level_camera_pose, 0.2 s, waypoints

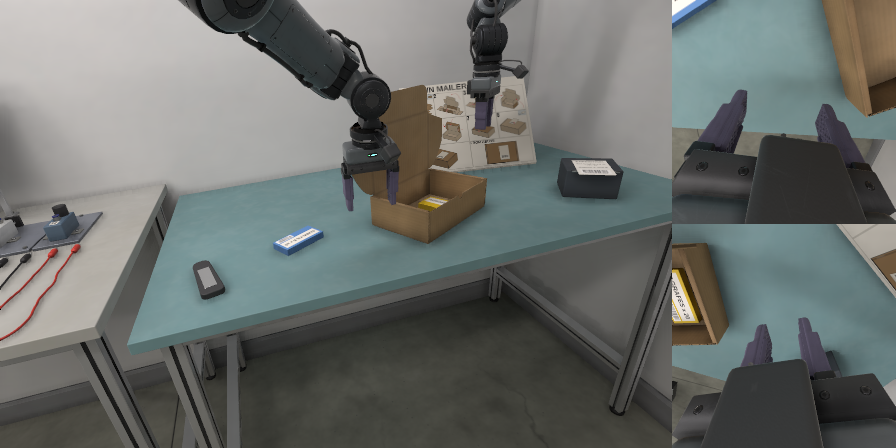R 387 226 1038, -1 100 0, 61 0 80, 32. L 44 286 700, -2 99 12, 99 0 16, 78. Base. Camera 408, -4 43 90, 100 10 0
R597557510499600500561500580032 L511571425498599512599500516078 B500500500

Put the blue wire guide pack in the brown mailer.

R597557509 L501572424500599512600500498078
